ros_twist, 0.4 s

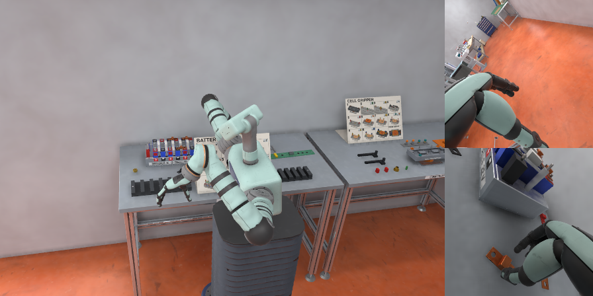R 20 -613 32, 0 0 -100, 72 -69 0, 18, tips 13 18 105, 13 60 106, 6 37 62. L 399 299 456, 0 0 -100, -100 0 0, 81, tips 13 10 103, 18 -89 104, 3 -90 105. Base. Camera 496 1310 1287, -21 -83 -52, -97 22 4

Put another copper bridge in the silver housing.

right_twist: {linear: {x: -0.001, y: -0.001, z: -0.043}, angular: {x: 0.00, y: 0.00, z: 0.00}}
right_gripper: {position: 0.018}
right_thumb: {thumb_x: 0.000, thumb_y: 0.000, thumb_z: 0.000}
right_index: {index_x: 0.000, index_y: 0.000, index_z: 0.000}
right_middle: {middle_x: 0.000, middle_y: 0.000, middle_z: 0.000}
left_twist: {linear: {x: 0.000, y: 0.000, z: 0.000}, angular: {x: 0.00, y: 0.00, z: 0.00}}
left_gripper: {position: 0.081}
left_thumb: {thumb_x: 0.000, thumb_y: 0.000, thumb_z: 0.000}
left_index: {index_x: 0.000, index_y: 0.000, index_z: 0.000}
left_middle: {middle_x: 0.000, middle_y: 0.000, middle_z: 0.000}
cmd_vel: {linear: {x: 0.000, y: 0.000}, angular: {z: 0.000}}
